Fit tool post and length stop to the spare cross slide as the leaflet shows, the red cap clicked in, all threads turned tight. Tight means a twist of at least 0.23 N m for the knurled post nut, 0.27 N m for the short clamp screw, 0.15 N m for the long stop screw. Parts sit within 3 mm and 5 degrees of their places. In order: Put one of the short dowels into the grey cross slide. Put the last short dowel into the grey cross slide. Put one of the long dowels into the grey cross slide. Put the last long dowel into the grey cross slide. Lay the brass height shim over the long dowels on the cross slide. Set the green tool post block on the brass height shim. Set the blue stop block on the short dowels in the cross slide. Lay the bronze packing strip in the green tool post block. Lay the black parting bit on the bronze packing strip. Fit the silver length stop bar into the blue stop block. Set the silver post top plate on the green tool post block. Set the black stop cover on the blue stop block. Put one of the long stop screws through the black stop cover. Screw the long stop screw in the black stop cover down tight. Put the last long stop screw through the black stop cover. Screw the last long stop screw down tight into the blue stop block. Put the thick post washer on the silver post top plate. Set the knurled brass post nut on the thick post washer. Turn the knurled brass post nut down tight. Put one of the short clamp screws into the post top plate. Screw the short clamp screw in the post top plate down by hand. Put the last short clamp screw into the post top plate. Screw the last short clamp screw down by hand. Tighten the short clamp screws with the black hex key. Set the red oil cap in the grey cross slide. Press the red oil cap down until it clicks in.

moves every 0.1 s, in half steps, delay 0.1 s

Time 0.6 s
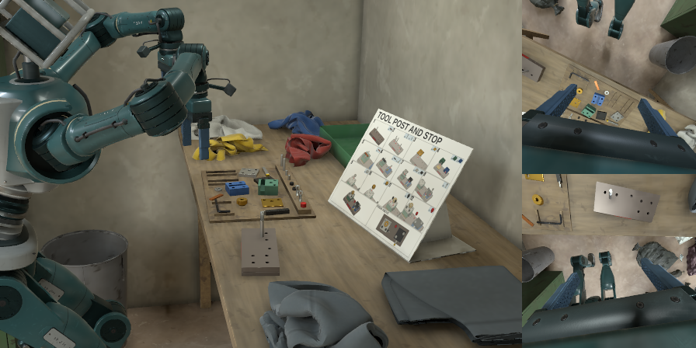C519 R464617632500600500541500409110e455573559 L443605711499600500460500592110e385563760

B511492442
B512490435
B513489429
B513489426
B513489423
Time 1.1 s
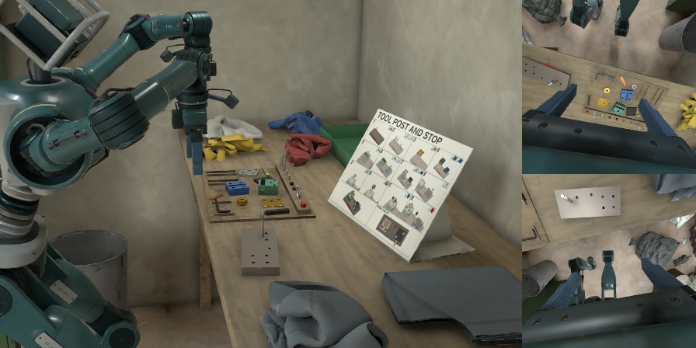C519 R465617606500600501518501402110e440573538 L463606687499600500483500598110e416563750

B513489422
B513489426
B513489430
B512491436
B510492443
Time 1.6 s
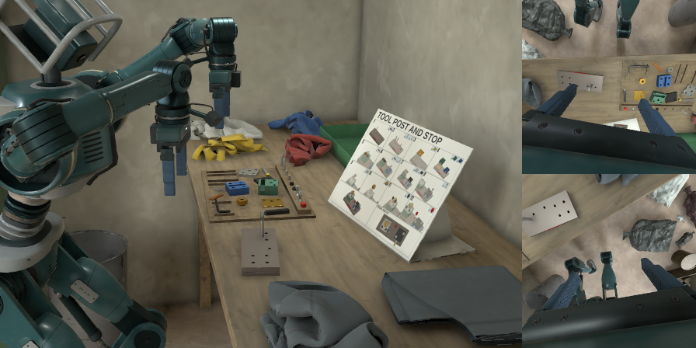C519 R458617575500600501490501400110e415573517 L479606654499600500511500599110e452563727

B508493452
B507495463
B505497475
B502498487
hold
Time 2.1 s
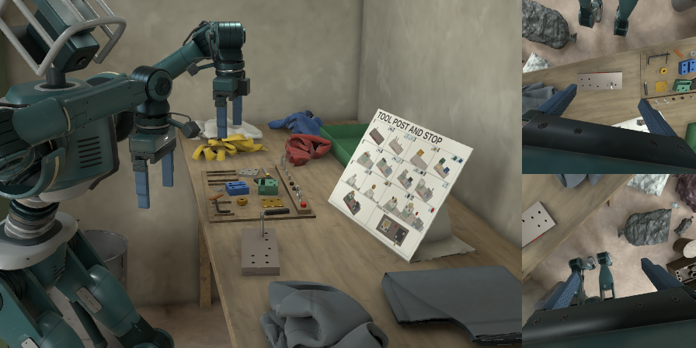C519 R452617561500600501476501403110e398573508 L483606636499600501525500597110e469563709

hold
hold
hold
hold
L500502502500500500460
R498500498 L507508517500496500460
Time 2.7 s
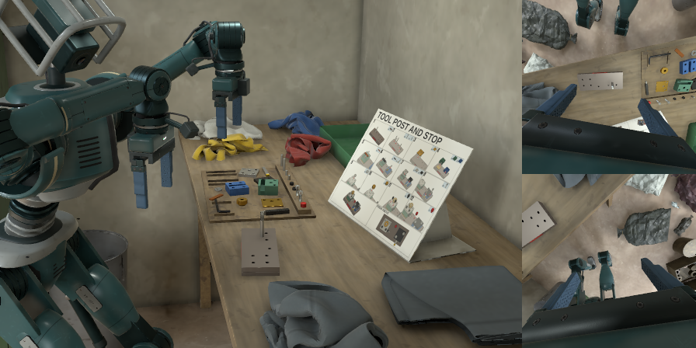C519 R451617561500600500476500403110e397573508 L483605635499600500525500597110e469563708

R497500496 L513516534500492500460
R495500495 L521526558500486500460
R491500491 L528536579500482500460
R486500488 L534542592500478500460e479534576
R485500484 L537544600500476500460e473536577
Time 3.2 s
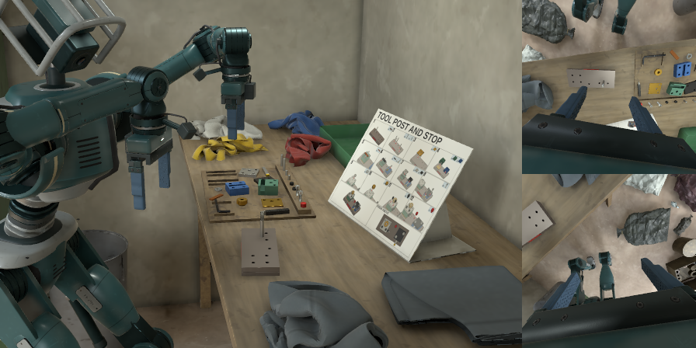C519 R450617559500600500476501403110e396574507 L487611647500600500516500599071e468568719

R483500480 L540544601500474500460e471540575
R479500481 L538546601502476500466e470542567
R476500477 L538546601502476500500e467542562
R476500475 L537546600500476500500e464540556
R476500473 L538546601500476500500
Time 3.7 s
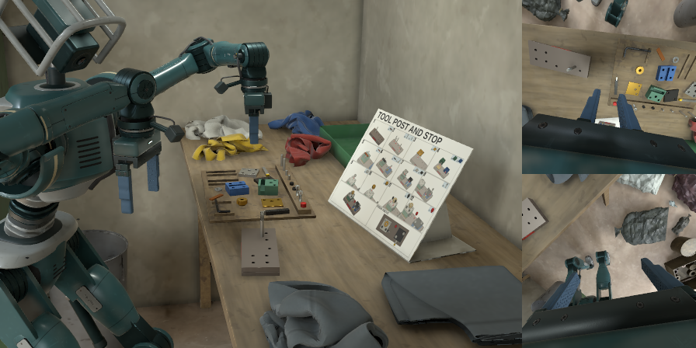C519 R445617554500600501476501403110e389578505 L498623674500600500493500600026e460579739

R474500474 L538546601502476500500
R474500474 L538546601502474500500
R474500474 L540546601500474500500
R476500473 L540546601500476500500
R476500475 L538546601502476498500
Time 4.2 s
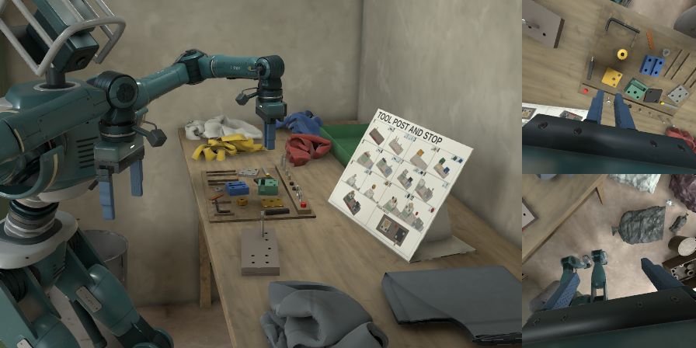C519 R438617547500600500476501403110e380584502 L508636702499600500470500595019e451589750

R476500477 L538546601502476498500e482516515
R479500479 L538546601500476500500e491508507
R481500481 L537548600500476500500
R483502482 L536550594502478500500
R488500486 L530554580502480498500
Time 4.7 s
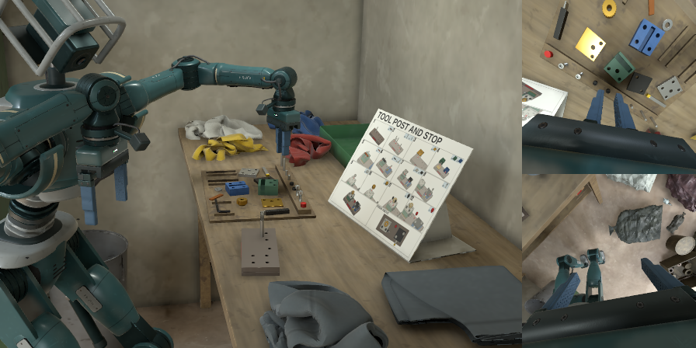C519 R432617541501600500476501403110e373589501 L518649729499600499449500586019e447594753

R490500489 L526556565500484498500
R493500493 L516548540500490498500
R495500495 L509536517
L503518504
hold
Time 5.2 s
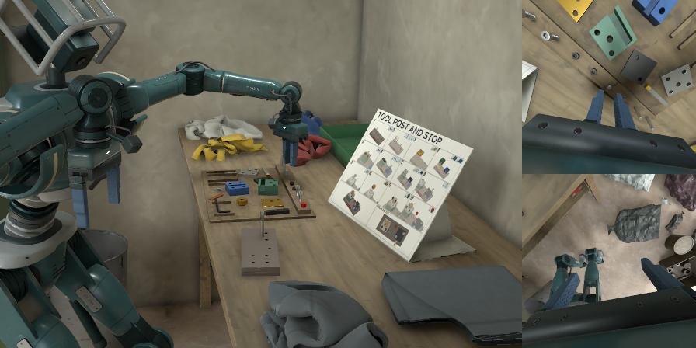C519 R429617538500600500476500403110e370592501 L524662744500600499439500579019e450597752

hold
hold
L499502496
L497508494
L495518497
L498528498
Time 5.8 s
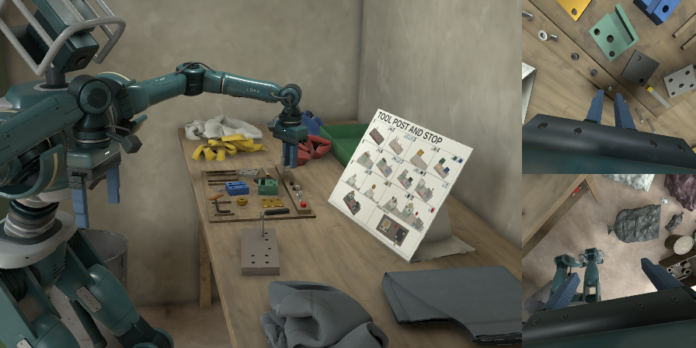C519 R429617538500600500476500403110e370592501 L524663743500600500439501579019e449597752

L500534500
L500532500
L500524500
L500514500
hold
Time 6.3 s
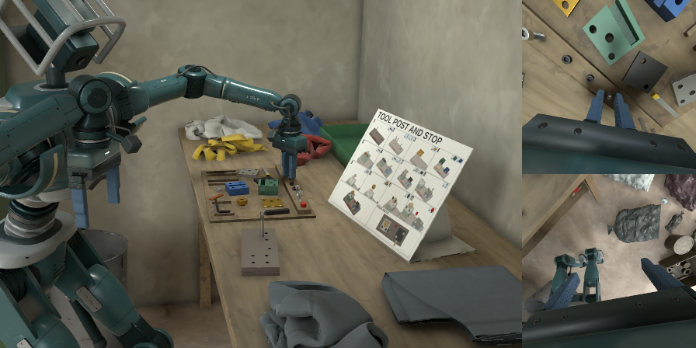C519 R429617538500600500476500403110e370592501 L523671743500600500439500579019e450599752

L500502500
hold
hold
L500500500500500500480
hold
hold
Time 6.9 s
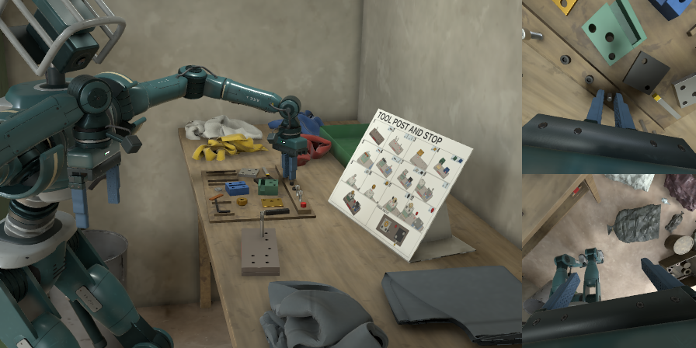C519 R429617538500600500476500403110e370592501 L523672743500600500439501579014e450599752

hold
hold
hold
L500490500
L500474500
L500454498
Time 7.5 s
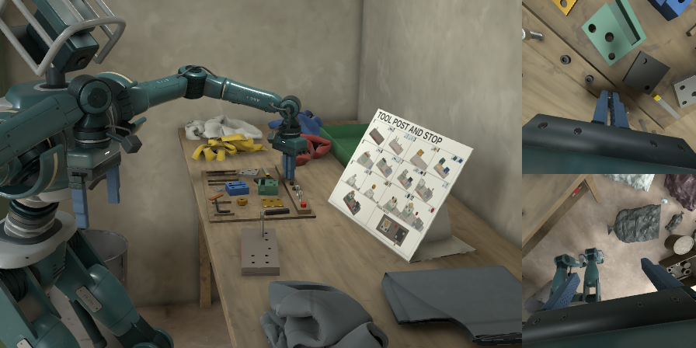C519 R429617538500600500476500403110e370592501 L523671743500600500439500579006e450599752

L499438494
L497426478
L493418457500504502500e498474498
L487428429500508502500
L481452402500510500500
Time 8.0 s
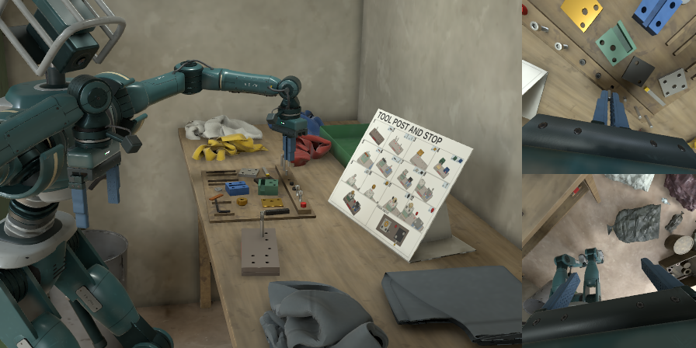C519 R429617538500600500476500403110e370591501 L523654739500600500440500580006e448595753

L479476386500510500500
L480490382500510500500
L480498380500510502500e529484475
L477502378498512500500e536480468
L477500378498512500500e541482461
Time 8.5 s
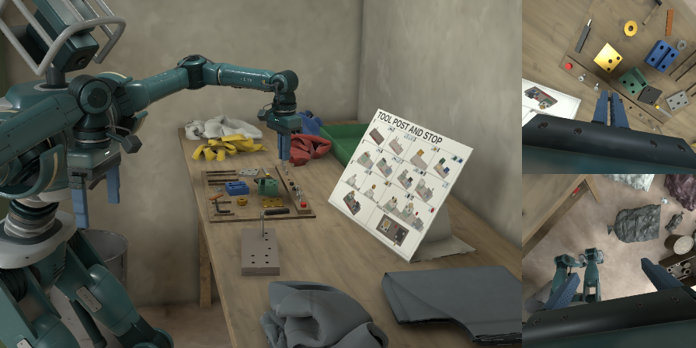C519 R429617538500600500476500403110e370592501 L517647709500600501448499585006e453591749

L478500380500512500500e544480455
L480500380500512500500e546478446
L480500380498510500500
L478500380498510500500
L477500378498512500500
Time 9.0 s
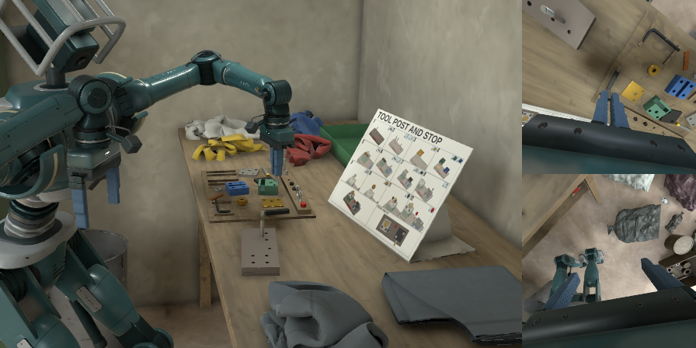C519 R429617538500600500476500403110e370592501 L511647676500600501457499590006e465586736

L478500382500512500500
L480500380500512500500e541484411
L479500378500512500500e536486405
L478498380500510500500e530490402
L478500380498510500500e523494399
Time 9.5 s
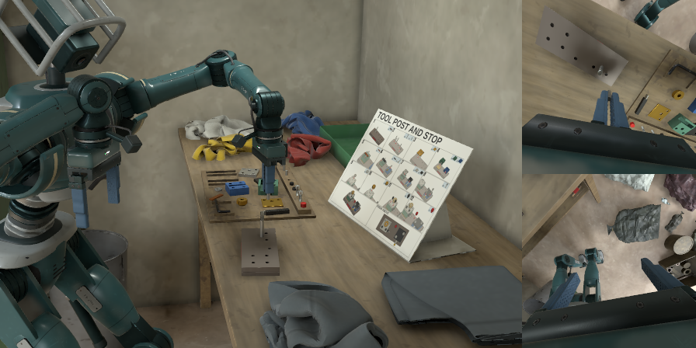C519 R429617538500600500476500403110e370591501 L505647644500600501467499594006e477582713

L480500380498512498500
L480510382498512498500
L479526386500510500500
L484546409500508500500
L488566437500506498500
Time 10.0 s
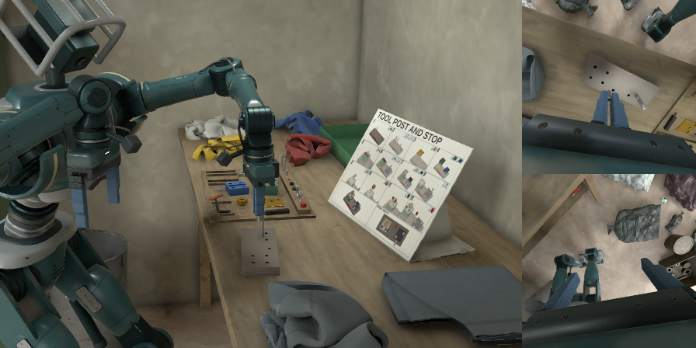C519 R429617538500600500476500403110e370592501 L499650612500600501477499597006e481584684

L495568466498504498500
L500554486498502500500
L502534498
hold
L500502500
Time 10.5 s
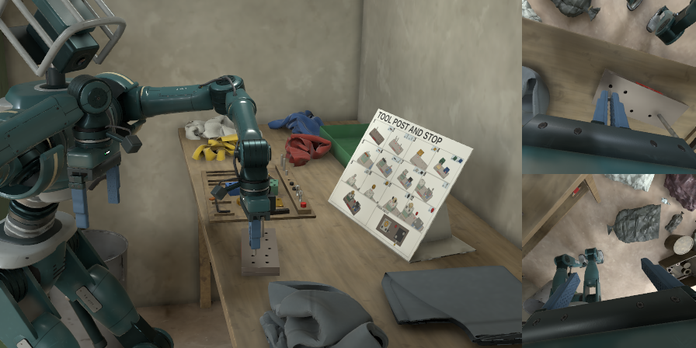C519 R429617538500600500476500403110e370592501 L497664602500600500480500598006e481592674

hold
hold
L496504503
L494510503
L496514503
L498512502
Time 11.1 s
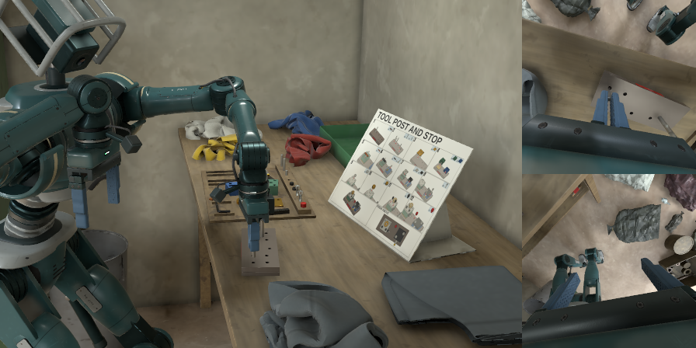C519 R429617538500600500476500403110e370592501 L497666603500600500480500598006e482593675

hold
L500502500
hold
hold
L498504500
L498508500
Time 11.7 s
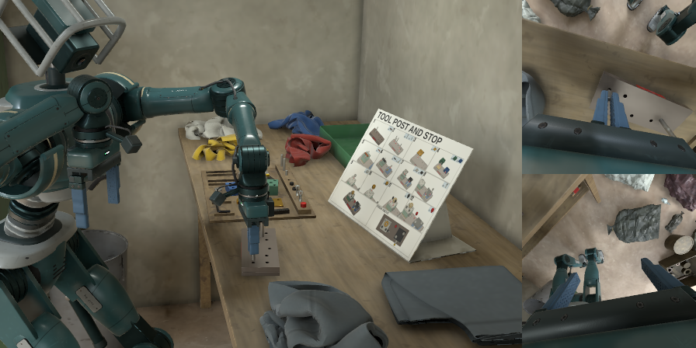C519 R429617538500600500476500403110e370592501 L496667603500600500480500598006e482594675

L500512500
L500512500
L500512500
L500512500
L500512500
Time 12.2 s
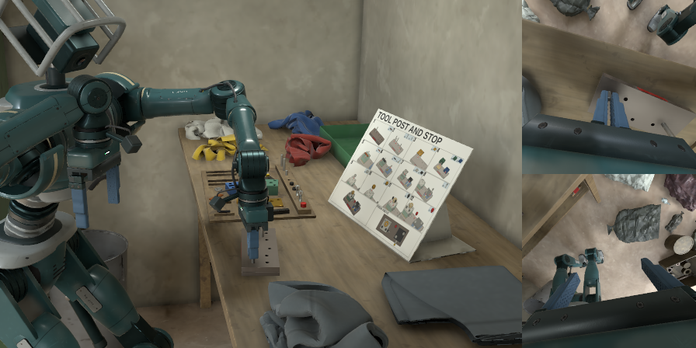C519 R429617538500600500476500403110e370592501 L496670603500600500480500598006e482595674

L500510500e499498496
L500506500
L500504500
hold
hold
L500504500500500500510
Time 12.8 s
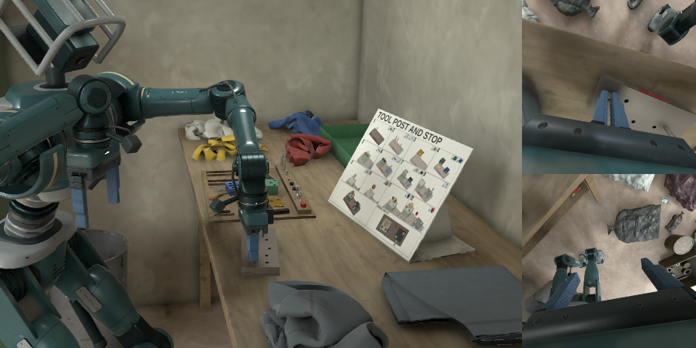C519 R429617538500600500476500403110e370591501 L496672603500600500480500598006e482595674

hold
hold
hold
L500490500
L500476500
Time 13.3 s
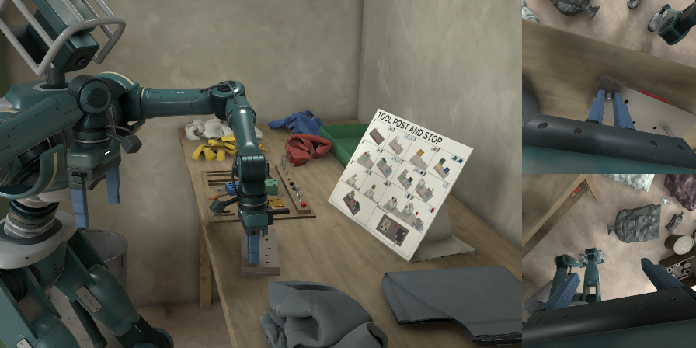C519 R429617538500600500476500403110e370592501 L496672603500600500480500598016e482595674

L501458504
L502446510
L505438532500496500500
L512440563500492500500
L516454591500488500500
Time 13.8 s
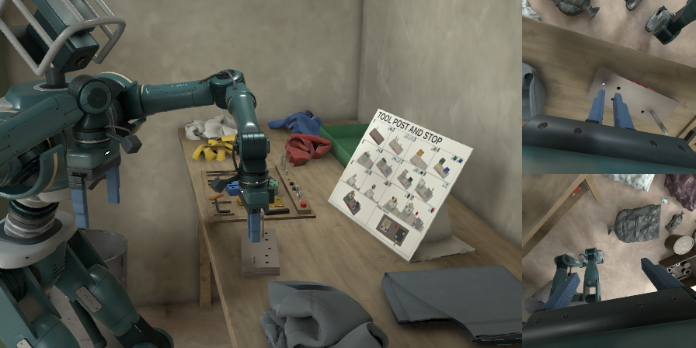C519 R429617538500600500476500403110e370591501 L497659608500600500478500598016e482589678

L519474612500486500500
L518492621500486502500e488490609
L519498623502486502500e480492606
L521500622502486500500e473498603
L521500622500486500500e467504600
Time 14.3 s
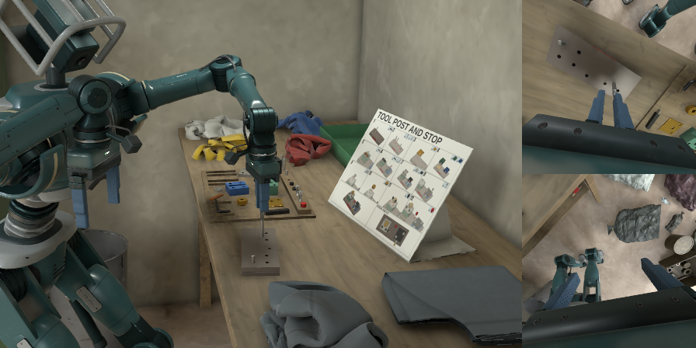C519 R429617538500600500476500403110e370592501 L502654639500600500466500594016e479584706

L521502624500484502500e462508595
L521500622502484502500e457510589
L521502622502486500500e452514584
L518500621500486500500e449514577
L519500625500486500500
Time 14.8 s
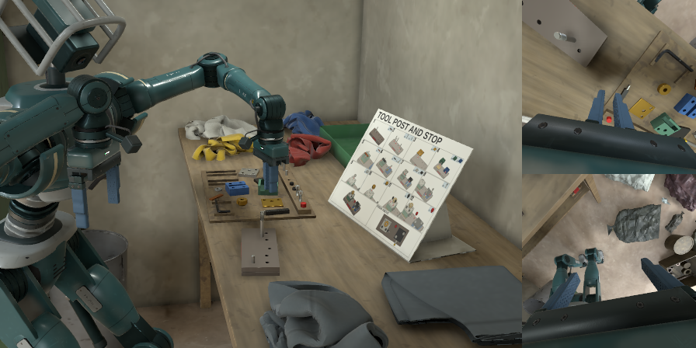C519 R429617538500600500476500403110e370591501 L508654672500600500453500588016e468587732

L521500622502486500500
L521502622502484500500
L520500620502484500500
L521500624500486502500
L521500624500486500500
